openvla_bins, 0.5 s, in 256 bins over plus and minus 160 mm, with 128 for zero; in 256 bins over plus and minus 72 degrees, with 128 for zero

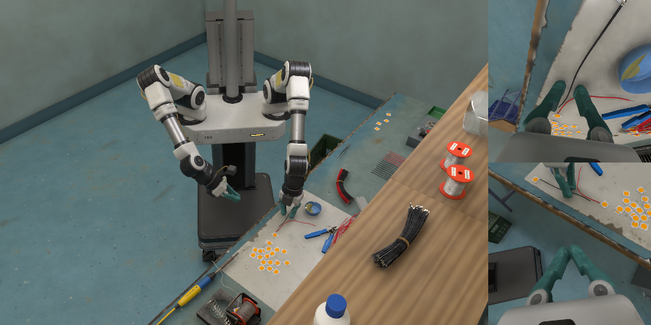R -27 119 1421, 72 57 40, 6 52 -85, 0. L 152 172 1440, -8 84 54, 88 31 -35, 13. Camera 1108, -1 -74 -67

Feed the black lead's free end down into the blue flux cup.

128 128 128 128 128 128 1 119 122 135 128 138 136 47
